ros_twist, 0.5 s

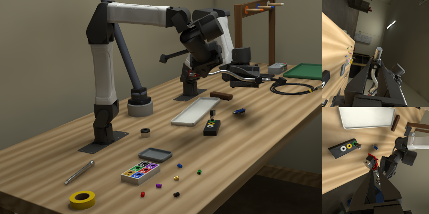R 327 -80 201, 9 72 -69, -36 67 65, 13. L 476 20 165, 36 -93 10, 2 12 99, 23. Camera 1006 -1376 544, -53 80 -29, 84 53 -7

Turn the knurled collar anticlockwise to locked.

right_twist: {linear: {x: -0.002, y: 0.005, z: 0.002}, angular: {x: -1.16, y: -0.78, z: 0.15}}
right_gripper: {position: 0.012}
left_twist: {linear: {x: 0.001, y: 0.001, z: 0.000}, angular: {x: 0.00, y: 0.00, z: 0.01}}
left_gripper: {position: 0.013}
